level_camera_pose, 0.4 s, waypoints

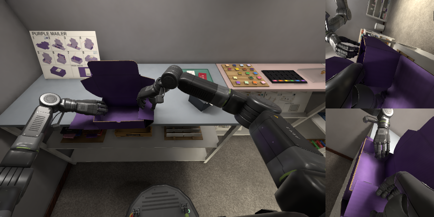R -74 469 392, -3 100 -1, -96 -3 27, 33, tips 15 22 124, 21 69 125, 4 71 125, -13 72 122, -28 74 109. L -328 542 417, 26 81 53, -96 17 23, 0, tips 16 -44 123, 17 -56 126, 4 -55 125, -12 -54 121, -30 -53 110. Base. Head -5 47. Camera 1341, 0 77 64, 100 -1 0
R481617348497600499404497527033t500500500i500500500m500500500r500500500l500500500 L418636354526581553404517523000t500500500i500500500m500500500r500500500l500500500 B500500500 E500500

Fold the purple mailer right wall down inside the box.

R483619348496600502403496523052t500493500i500518501m500510500r500507500l500507500 L418638354527581553404517523000t502476487i502520491m501508496r501502499l502502499
